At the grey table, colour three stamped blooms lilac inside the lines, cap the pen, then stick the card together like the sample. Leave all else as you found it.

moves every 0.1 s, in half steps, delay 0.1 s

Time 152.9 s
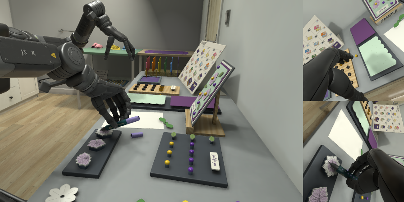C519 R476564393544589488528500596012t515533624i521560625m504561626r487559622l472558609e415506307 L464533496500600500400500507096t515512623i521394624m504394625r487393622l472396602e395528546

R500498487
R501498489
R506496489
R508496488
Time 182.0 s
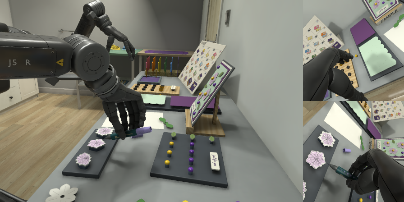C519 R483560378526596493529499596011t515533625i521559625m504559625r488558622l472556609e411505303 L464533496500600500400500507096t515512623i521394624m504394625r487393622l472396602e395528546

R480484586495500479500t499505499i500497499m500499500r500499499
R480484586495500479500t499504499
R480488578495500479500
R484498557497500485500t499504499i500498500r500501500
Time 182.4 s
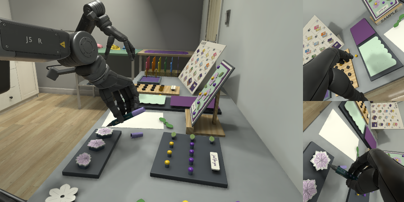C519 R480557397541591489529499596012t515532625i521559625m504559625r488558621l472556609e416498311 L464533496500600500400500507096t515512623i521394624m504394625r487393622l472396602e395528546

R489506535498500490500t500503499e515490523
R494510515e509496514
R498506504t500502499i500499499m500500499e505502507
R498504499500500500500
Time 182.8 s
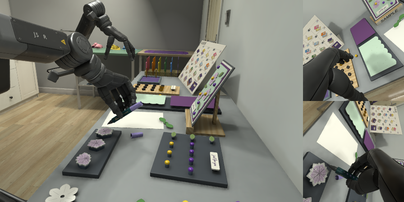C519 R479559400543589488529499596013t515532625i521559626m504559625r488559621l472556609e419497314 L464533496500600500400500507096t515512623i521394624m504394625r487393622l472396602e395528546

hold
Rt500505499i500497499
Rt501508498i500495499m500498500
Rt501510498
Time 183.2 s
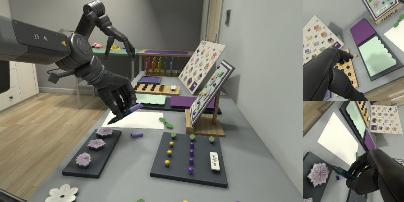C519 R479560400543589488529499596012t515533624i521559625m504560625r488559621l472556609e419498314 L464533496500600500400500507096t515512623i521394624m504394625r487393622l472396602e395528546

R498498495r500499500
R499500493501500503500t500508498
R498504490t500505498i499496498
R500506487502500505500t500504499i499497499m500499499
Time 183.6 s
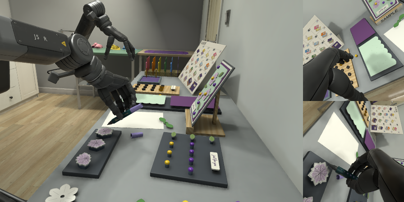C519 R479560399542590488529499596011t516533624i521559625m504559625r488559622l472556609e418498314 L464533496500600500400500507096t515512623i521394624m504394625r487393622l472396602e395528546

R500508487502500505500t500504499
R500508487502500505500i500497499
R497508492
R498506495
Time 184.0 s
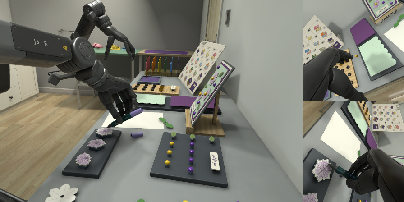C519 R479562397539591489529499596012t515533625i521559625m504560625r488559622l472556609e418499312 L464533496500600500400500507096t515512623i521394624m504394625r487393622l472396602e395528546

R498504499
R498502499
R499500497
R501498494t500505499
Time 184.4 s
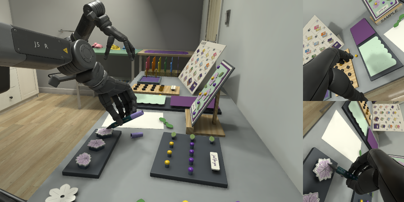C519 R479563397539591489529499596012t515532625i521559625m504560625r488559622l472556609e418500312 L464533496500600500400500507096t515512623i521394624m504394625r487393622l472396602e395528546

R503498490
R503498490
R503498490
R501496489
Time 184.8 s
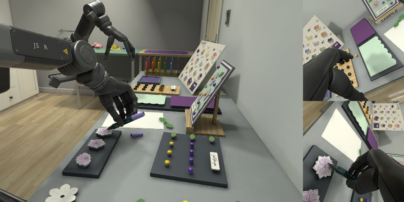C519 R480563395539591489529499596012t515533625i521559625m504560625r488559622l472556609e418500312 L464533496500600500400500507096t515512623i521394624m504394625r487393622l472396602e395528546

R502496488
R502498488
R501498489
hold
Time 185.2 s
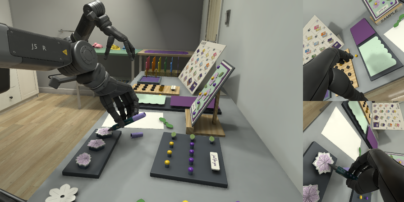C519 R481563393539591489529499596012t515533625i521559625m504560625r488559622l472556609e417501310 L464533496500600500400500507096t515512623i521394624m504394625r487393622l472396602e395528546

hold
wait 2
R496498498
R494498495
R493498492
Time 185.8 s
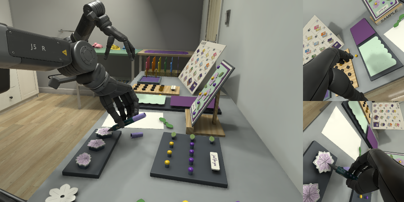C519 R481563393539591489529499596012t515533625i521559625m504560625r488559622l472556609e416501310 L464533496500600500400500507096t515512623i521394624m504394625r487393622l472396602e395528546

R491498491
R491498491
R490498493
R488498496
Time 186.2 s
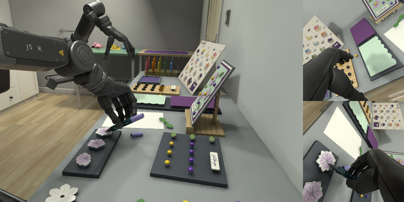C519 R479563391539591489529499596012t515533625i521559625m504560625r488559622l472556609e415501309 L464533496500600500400500507096t515512623i521394624m504394625r487393622l472396602e395528546

R487498500
R487498504
R491498509
R494498511
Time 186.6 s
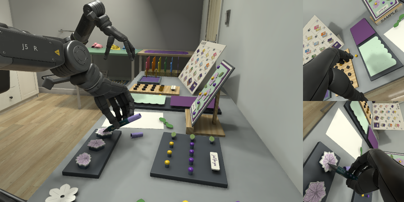C519 R477563392539591489529499596012t515533625i521559625m504560625r488559622l472556609e415501308 L464533496500600500400500507096t515512623i521394624m504394625r487393622l472396602e395528546

R497498510
R500498509
R505498507
R508498506
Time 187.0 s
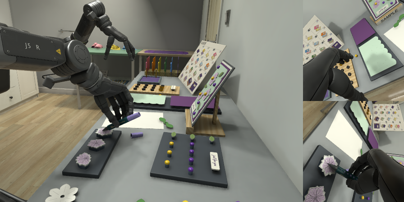C519 R477563394539591489529499596012t515533625i521559625m504560625r488559622l472556609e416501310 L464533496500600500400500507096t515512623i521394624m504394625r487393622l472396602e395528546

R505498498
R502498492e498494499
R497498489
R493496492
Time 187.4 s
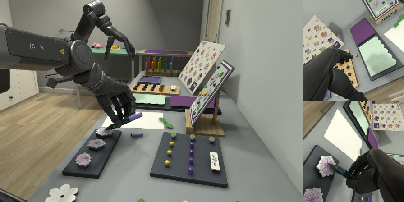C519 R479563394539591489529499596012t515533625i521559625m504560625r488559622l472556609e416500310 L464533496500600500400500507096t515512623i521394624m504394625r487393622l472396602e395528546

R494496490
R498498490
R503498490
R504498493
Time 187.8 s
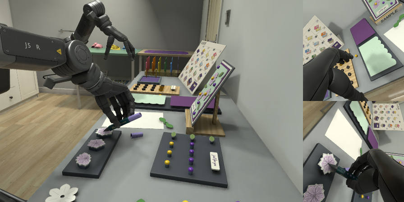C519 R478563393539591489529499596012t515533625i521559625m504560625r488559622l472556609e415500309 L464533496500600500400500507096t515512623i521394624m504394625r487393622l472396602e395528546

R502498492
R499498493
R497498489
R494498490
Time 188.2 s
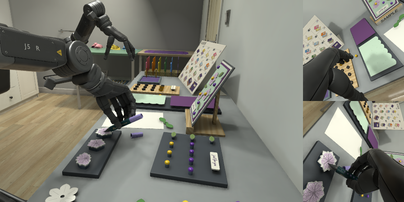C519 R479563391539591489529499596012t515533625i521559625m504560625r488559622l472556609e415500308 L464533496500600500400500507096t515512623i521394624m504394625r487393622l472396602e395528546

R491498495t501505499
R487498503
R487498507
R488498510
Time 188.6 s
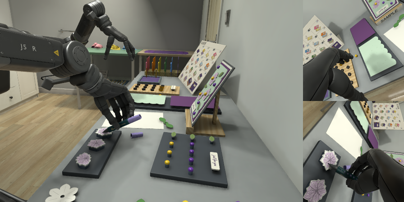C519 R477563391539591489529499596012t516533625i521559625m504560625r488559622l472556609e414500308 L464533496500600500400500507096t515512623i521394624m504394625r487393622l472396602e395528546

R493498514
R497498514
R501498512
R503498508
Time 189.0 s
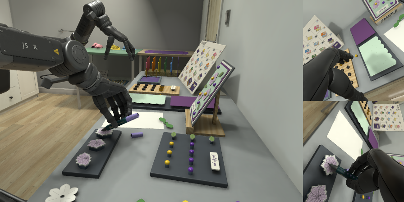C519 R476563394539591489529499596012t516533625i521559625m504560625r488559622l472556609e416500309 L464533496500600500400500507096t515512623i521394624m504394625r487393622l472396602e395528546

R502498505
R500498504
R495498504
R491498500
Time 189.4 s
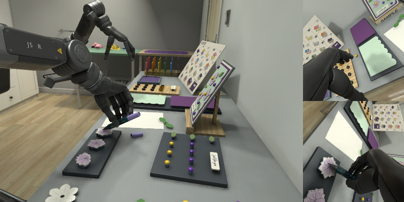C519 R477563395539591489529499596012t516533625i521559625m504560625r488559622l472556609e417500310 L464533496500600500400500507096t515512623i521394624m504394625r487393622l472396602e395528546

R489498494
R492498489
R493498487
R496498487
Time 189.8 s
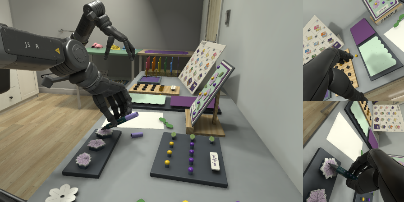C519 R476563394539591489529499596012t516533625i521560625m504560625r488559622l472556609e415500309 L464533496500600500400500507096t515512623i521394624m504394625r487393622l472396602e395528546

R497498487
R497498487
R499498488
R501498489
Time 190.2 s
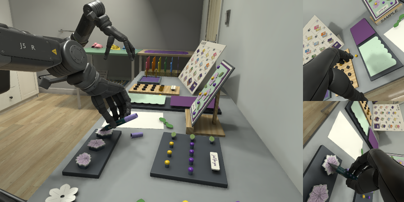C519 R475563392539591489529499596012t516533625i521560625m504560625r488559622l472556609e414501307 L464533496500600500400500507096t515512623i521394624m504394625r487393622l472396602e395528546

R503498490
R505498491
R507498490
R509498491e501496503
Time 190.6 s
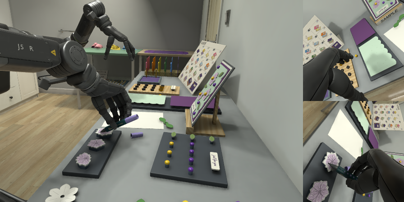C519 R476563391539591489529499596012t516533625i521560625m504560625r488559622l472556609e414501307 L464533496500600500400500507096t515512623i521394624m504394625r487393622l472396602e395528546

R506498492
hold
hold
hold
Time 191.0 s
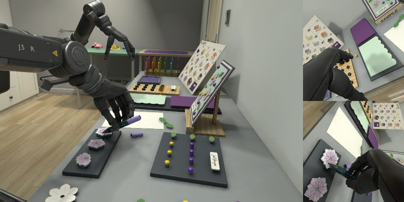C519 R478563389539591489529499596012t516533625i521560625m504560625r488559622l472556609e414500307 L464533496500600500400500507096t515512623i521394624m504394625r487393622l472396602e395528546

R497498496
R497498492
R499498488
R503498486
R506498497
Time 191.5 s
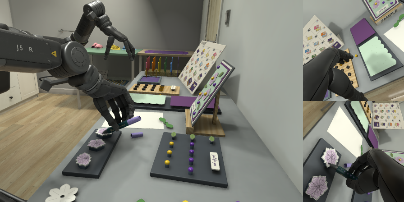C519 R478563388539591489529499596012t516533625i521560625m504560625r488559622l472556609e413501306 L464533496500600500400500507096t515512623i521394624m504394625r487393622l472396602e395528546

R508498506
R509498509
R509498505
R508498502
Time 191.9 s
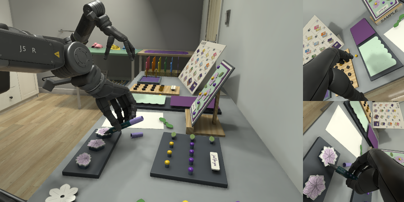C519 R480563389539591489529499596012t516533625i521559625m504560625r488559622l472556609e414501307 L464533496500600500400500507096t515512623i521394624m504394625r487393622l472396602e395528546

R508498502
R508498502
R510498503
R511496501
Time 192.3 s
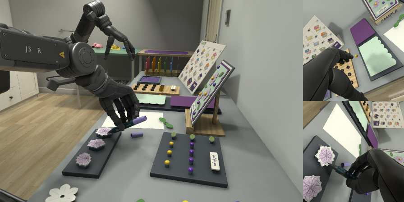C519 R482563390539591489529499596012t516533625i521559625m504560625r488559622l472556609e416501309 L464533496500600500400500507096t515512623i521394624m504394625r487393622l472396602e395528546

R508496502
R501498507
R494498511
R496498512
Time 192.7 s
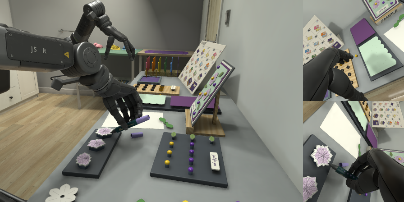C519 R484563391539591489529499596012t516533625i521559625m504560625r488559622l472556609e417501310 L464533496500600500400500507096t515512623i521394624m504394625r487393622l472396602e395528546

R502498510
R500498509
R498498508t499504499i500498500
R497498510
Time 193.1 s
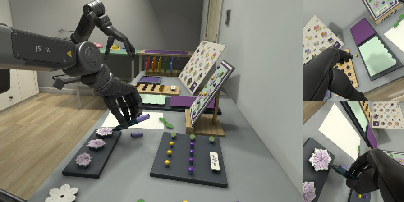C519 R484563393539591489529499596012t516533625i521559625m504560625r488559622l472556609e418501312 L464533496500600500400500507096t515512623i521394624m504394625r487393622l472396602e395528546

R502498510e507490513
R502498510m500499500e507492513
R500496509t500503499
R493498505i500499499
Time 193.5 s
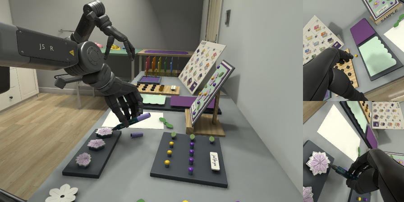C519 R484563396539591489529499596012t515533625i521560626m504560625r488559622l472556609e419500314 L464533496500600500400500507096t515512623i521394624m504394625r487393622l472396602e395528546

R487498503t500502499
R487498503m499500500
R490498506t500504499i500497500m500499500
R488498505t500506499i500496500
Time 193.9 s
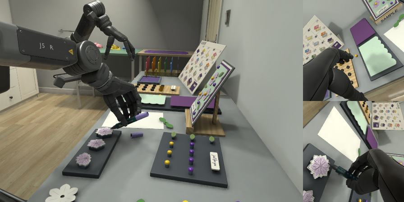C519 R482563397539591489529499596013t515532624i521560625m504560625r488559622l472556609e419500314 L464533496500600500400500507096t515512623i521394624m504394625r487393622l472396602e395528546

R486498502t500507498i500495499
R487498503
R490498506t500505499i499497499
R491498509t500504499
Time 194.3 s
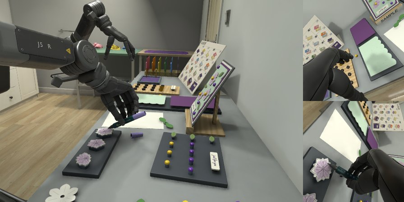C519 R480563398539591489529499596012t515533624i521559626m504560625r488559622l472556609e419500314 L464533496500600500400500507096t515512623i521394624m504394625r487393622l472396602e395528546

R490498506i500498499
R490498497t500503499i500498499
R489498490
R488498489
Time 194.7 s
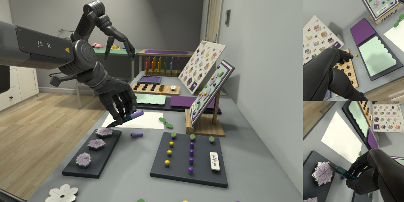C519 R479563398539591489529499596012t515532624i521560625m504559625r488559622l472556609e419500313 L464533496500600500400500507096t515512623i521394624m504394625r487393622l472396602e395528546

R487498495t500505499i500497499
R489496494
R490496493
R488498494
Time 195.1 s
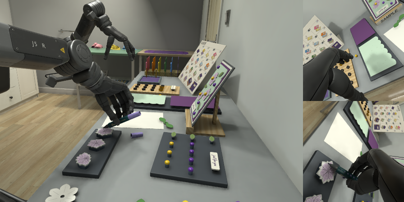C519 R477563397539591489529499596012t515532624i521559625m504559625r488559622l472556609e417499312 L464533496500600500400500507096t515512623i521394624m504394625r487393622l472396602e395528546

R487498495
R487498495
R487498495
R493498492
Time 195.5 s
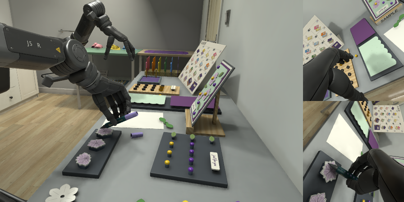C519 R475563397539591489529499596012t515532625i521559625m504559625r488559622l472556609e416500310 L464533496500600500400500507096t515512623i521394624m504394625r487393622l472396602e395528546

R501498489
R505498491
hold
hold
